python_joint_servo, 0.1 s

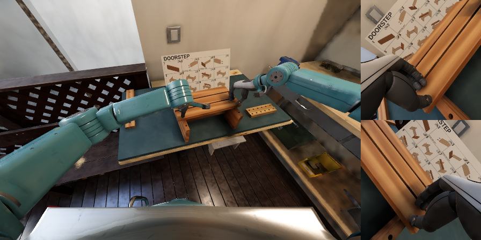R joints 82 53 -86 84 84 -46 -1, 571 -278 166, 1 0 -100, 85 53 1, 22, tips 14 29 124, 21 65 125, 4 65 125. L joints 66 10 -72 98 27 -97 75, 487 -11 166, 1 -1 -100, -100 -4 -1, 22, tips 14 -29 124, 21 -66 126, 4 -65 125. Torso joints 407. Base. Head 0 52. Camera 108 1 582, 63 0 -78, 0 -100 0
right.servo_j([1.423, 0.934, -1.503, 1.474, 1.465, -0.802, -0.016])
right.gripper.move(0.022)
right.move_thumb(0.014, 0.029, 0.124)
right.move_index(0.021, 0.065, 0.125)
right.move_middle(0.004, 0.065, 0.125)
left.servo_j([1.150, 0.173, -1.263, 1.711, 0.463, -1.688, 1.317])
left.gripper.move(0.022)
left.move_thumb(0.014, -0.029, 0.124)
left.move_index(0.021, -0.066, 0.126)
left.move_middle(0.004, -0.065, 0.125)
torso.move(0.407)
base.move(0.000, 0.000, 0.000)
head.move(-0.002, 0.899)

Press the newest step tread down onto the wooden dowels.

right.servo_j([1.392, 0.917, -1.511, 1.438, 1.471, -0.775, -0.042])
right.gripper.move(0.017)
right.move_thumb(0.016, 0.034, 0.123)
right.move_index(0.021, 0.062, 0.124)
right.move_middle(0.004, 0.063, 0.125)
left.servo_j([1.131, 0.170, -1.284, 1.676, 0.450, -1.657, 1.313])
left.move_thumb(0.015, -0.028, 0.124)
left.move_index(0.022, -0.065, 0.125)
torso.move(0.405)
head.move(0.000, 0.897)
